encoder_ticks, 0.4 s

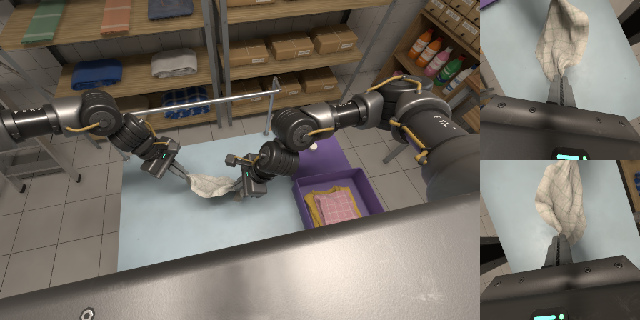R joints 64 29 -96 124 -56 -38 84, 375 -62 180, 16 42 -89, 98 -13 11, 2. L joints 77 29 -104 98 -52 6 28, 451 98 181, -19 -42 -89, -78 61 -12, 3. Torso joints 936. Base. Head -12 60. Camera 115 -14 795, 49 -10 -87, -21 -98 0
2780,2383,951,3464,1409,1621,3007,2,2927,2375,860,3167,1456,2114,2365,3,936,0,0,2048,1912,2730

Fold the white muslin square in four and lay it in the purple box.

2797,2450,995,3463,1455,1712,2881,4,2930,2434,898,3197,1470,2145,2406,5,936,0,0,2048,1910,2730
